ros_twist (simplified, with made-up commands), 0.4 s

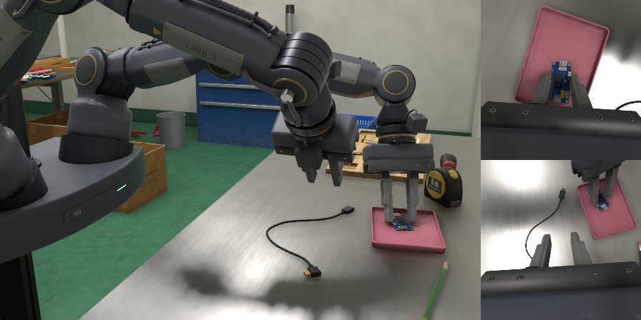R 621 -36 916, 3 60 -80, 100 -5 0, 30. L 730 78 819, 15 -39 -91, -93 -37 0, 29. Camera 782 -786 1179, -35 89 -30, 93 37 -1

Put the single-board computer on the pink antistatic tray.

right_twist: {linear: {x: 0.000, y: 0.000, z: 0.000}, angular: {x: 0.00, y: 0.00, z: 0.00}}
right_gripper: {position: 0.030}
left_twist: {linear: {x: -0.003, y: 0.005, z: 0.013}, angular: {x: 0.00, y: 0.01, z: 0.00}}
left_gripper: {position: 0.046}
